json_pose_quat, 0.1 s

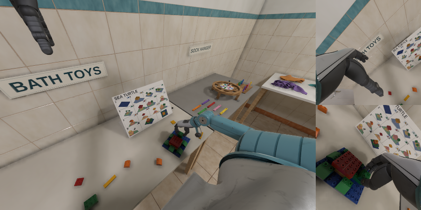R 351 -452 51, 1 0 -100, 97 25 0, 25, tips 16 27 124, 24 68 125, 6 68 124. L 472 -32 598, 0 0 -100, -100 0 0, 96, tips 15 12 123, 21 -106 124, 4 -106 125. Base. Camera 110 -54 635, 61 -50 -62, -63 -77 0
{"right": {"position": [0.351, -0.452, 0.051], "rotation": [0.003, 0.611, 0.792, 0.000], "gripper": 0.025, "thumb": [0.016, 0.027, 0.124], "index": [0.024, 0.068, 0.125], "middle": [0.006, 0.068, 0.124]}, "left": {"position": [0.472, -0.032, 0.598], "rotation": [0.000, 0.707, -0.707, 0.001], "gripper": 0.096, "thumb": [0.015, 0.012, 0.123], "index": [0.021, -0.106, 0.124], "middle": [0.004, -0.106, 0.125]}, "base": [0.000, 0.000, 0.000]}

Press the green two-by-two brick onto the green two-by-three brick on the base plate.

{"right": {"position": [0.351, -0.453, 0.050], "gripper": 0.010, "thumb": [0.018, 0.059, 0.111], "index": [0.022, 0.052, 0.120], "middle": [0.005, 0.053, 0.118]}}
